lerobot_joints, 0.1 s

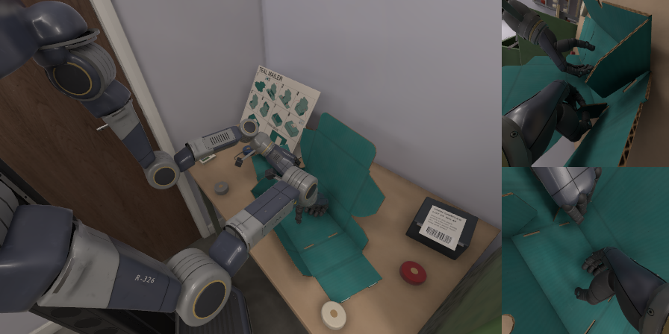R joints -14 34 -25 52 18 -57 -4, 524 53 22, -17 -7 -98, 79 59 -18, 41, tips 15 19 125, 21 75 125, 4 75 125, -12 75 122, -28 77 109. L joints -4 14 25 73 44 -64 -121, 549 202 49, 57 8 -82, -24 97 -7, 0, tips 16 -37 107, 19 -51 106, 6 -46 64, -10 -43 56, -22 -42 51. Torso joints 675. Base. Camera 330 -366 649, 9 74 -66, 97 -22 -12
{"right_j1.pos": -14.2, "right_j2.pos": 34.4, "right_j3.pos": -24.7, "right_j4.pos": 51.7, "right_j5.pos": 17.8, "right_j6.pos": -57.2, "right_j7.pos": -3.7, "right_grip.pos": 43, "right_thumb_x.pos": 14.9, "right_thumb_y.pos": 19.4, "right_thumb_z.pos": 124.5, "right_index_x.pos": 21.1, "right_index_y.pos": 75.0, "right_index_z.pos": 125.2, "right_middle_x.pos": 4.2, "right_middle_y.pos": 75.4, "right_middle_z.pos": 124.9, "right_ring_x.pos": -12.4, "right_ring_y.pos": 74.8, "right_ring_z.pos": 121.8, "right_little_x.pos": -27.8, "right_little_y.pos": 76.7, "right_little_z.pos": 109.3, "left_j1.pos": -4.4, "left_j2.pos": 14.1, "left_j3.pos": 25.1, "left_j4.pos": 72.9, "left_j5.pos": 44.0, "left_j6.pos": -64.4, "left_j7.pos": -120.7, "left_grip.pos": 0, "left_thumb_x.pos": 16.5, "left_thumb_y.pos": -37.1, "left_thumb_z.pos": 106.7, "left_index_x.pos": 19.5, "left_index_y.pos": -51.1, "left_index_z.pos": 105.9, "left_middle_x.pos": 6.2, "left_middle_y.pos": -46.5, "left_middle_z.pos": 64.2, "left_ring_x.pos": -10.0, "left_ring_y.pos": -43.2, "left_ring_z.pos": 55.8, "left_little_x.pos": -21.8, "left_little_y.pos": -41.6, "left_little_z.pos": 51.2, "t1.pos": 674.8, "forward.pos": 0.0, "left.pos": 0.0, "turn_left.pos": 0.0}

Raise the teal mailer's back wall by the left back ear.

{"right_j1.pos": -15.1, "right_j2.pos": 35.4, "right_j3.pos": -24.7, "right_j4.pos": 46.6, "right_j5.pos": 19.1, "right_j6.pos": -57.1, "right_j7.pos": -4.5, "right_grip.pos": 55, "right_thumb_x.pos": 15.0, "right_thumb_y.pos": 19.4, "right_thumb_z.pos": 124.5, "right_index_x.pos": 21.1, "right_index_y.pos": 77.6, "right_index_z.pos": 125.7, "right_middle_x.pos": 4.1, "right_middle_y.pos": 95.0, "right_middle_z.pos": 128.8, "right_ring_x.pos": -12.1, "right_ring_y.pos": 75.5, "right_ring_z.pos": 121.8, "right_little_x.pos": -27.7, "right_little_y.pos": 76.9, "right_little_z.pos": 109.3, "left_j1.pos": -4.2, "left_j2.pos": 13.8, "left_j3.pos": 25.2, "left_j4.pos": 69.5, "left_j5.pos": 45.3, "left_j6.pos": -61.9, "left_j7.pos": -123.9, "left_grip.pos": 0, "left_thumb_x.pos": 20.2, "left_thumb_y.pos": -53.1, "left_thumb_z.pos": 96.2, "left_index_x.pos": 22.7, "left_index_y.pos": -37.9, "left_index_z.pos": 96.2, "left_middle_x.pos": 6.2, "left_middle_y.pos": -46.0, "left_middle_z.pos": 63.1, "left_ring_x.pos": -10.4, "left_ring_y.pos": -42.8, "left_ring_z.pos": 55.7, "left_little_x.pos": -21.2, "left_little_y.pos": -40.8, "left_little_z.pos": 51.8, "t1.pos": 673.2, "forward.pos": -0.1, "left.pos": 0.0, "turn_left.pos": 0.0}
